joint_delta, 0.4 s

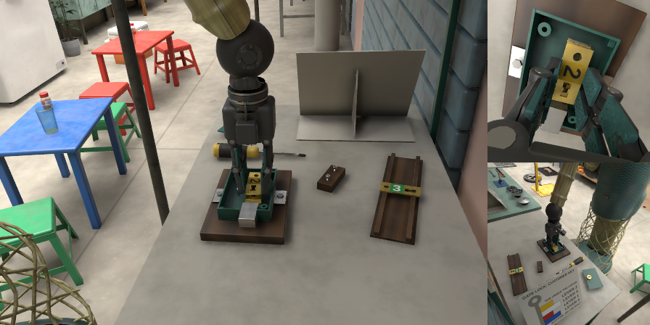R joints 137 -14 7 109 13 -27 106, 686 -71 861, -1 0 -100, 97 -23 -1, 28. Torso joints 612. Camera 638 -699 1276, 4 85 -52, 99 -10 -8

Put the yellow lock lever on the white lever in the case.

R492499499499501508499491
